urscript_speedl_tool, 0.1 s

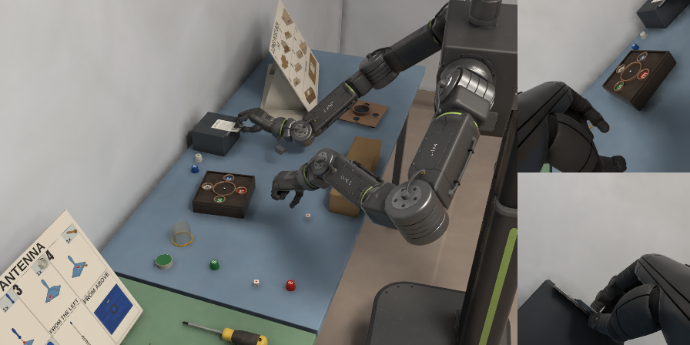R -87 1060 1667, -79 53 32, -49 -85 19, 0, tips 13 34 104, 18 45 105, 3 46 106, -11 43 103, -23 41 92. L 39 1003 1236, -15 98 9, 85 18 -50, 17, tips 12 -18 104, 12 -60 106, 5 -37 62, -8 -34 55, -18 -33 50. Base. Camera 1920, -1 60 80, 100 3 0

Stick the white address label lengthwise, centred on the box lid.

speedl(in_tool([0.000, 0.000, 0.000, 0.00, 0.00, 0.00]), a=5) # right
rq_move(255) # right
set_thumb([0.000, -0.012, 0.005]) # right
set_index([0.000, 0.000, 0.000]) # right
set_middle([0.002, -0.017, -0.010]) # right
set_ring([0.000, 0.000, 0.000]) # right
set_little([0.000, 0.000, 0.000]) # right
speedl(in_tool([0.000, 0.000, 0.000, 0.00, 0.00, 0.00]), a=5) # left
rq_move(199) # left
set_thumb([0.000, 0.000, 0.000]) # left
set_index([0.000, 0.000, 0.000]) # left
set_middle([0.000, 0.000, 0.000]) # left
set_ring([0.000, 0.000, 0.000]) # left
set_little([0.000, 0.000, 0.000]) # left
set_base([0.000, 0.000, 0.00])
